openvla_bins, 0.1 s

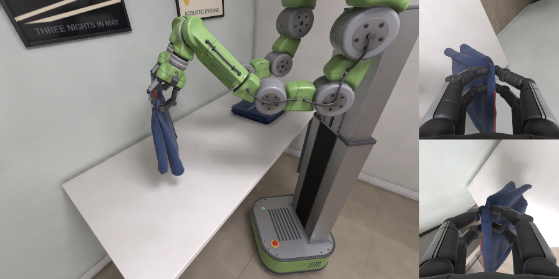R -222 -233 839, -49 78 39, 85 32 43, 2, tips 17 -11 145, 18 8 143, -18 8 144, -18 -11 145. L -179 -117 667, -50 78 39, -84 -33 -43, 3, tips 19 12 145, 18 -7 143, -18 -8 143, -18 11 145. Base. Camera 694, -8 -82 -57

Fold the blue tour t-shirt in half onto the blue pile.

128 128 127 128 133 131 0 128 128 128 128 128 128 128 128 128 128 128 128 124 129 127 128 132 131 0 128 128 128 128 128 128 128 128 128 128 128 128 128 128 128
